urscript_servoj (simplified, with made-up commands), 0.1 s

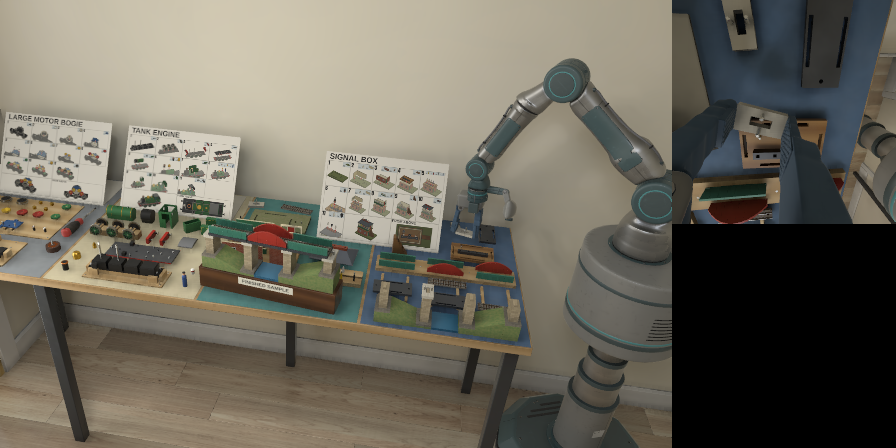R joints -45 45 110 -2 30 -95, 386 343 61, -4 -7 -100, -62 -78 8, 57. Torso joints 248. Base. Camera -1168 1213 1102, 83 -21 -52, -21 -98 5
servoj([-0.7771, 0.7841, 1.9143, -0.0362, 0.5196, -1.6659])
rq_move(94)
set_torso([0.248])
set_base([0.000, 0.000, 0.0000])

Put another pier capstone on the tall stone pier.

servoj([-0.8710, 0.7302, 1.9781, -0.0008, 0.5027, -1.4569])
rq_move(122)
set_base([0.000, 0.000, -0.0002])
